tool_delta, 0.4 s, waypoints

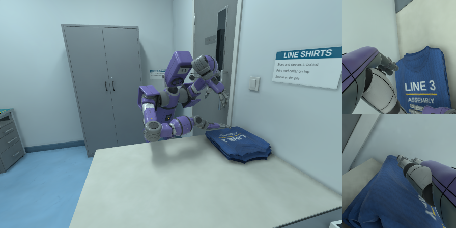R 310 494 1043, 38 92 12, 88 -40 26, 30, tips 55 104 74, 27 143 97, 5 154 102, -18 145 97. L 241 206 895, 12 86 49, -76 -24 60, 96, tips 15 12 123, 21 -106 124, 4 -106 126, -12 -107 121. Base. Camera 1334, -1 30 95, 100 2 0

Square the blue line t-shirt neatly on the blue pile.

R493551529500499500500t501500500i500499500m500500500r500500500 L500500500t500500500i500501500m500500500r500500501
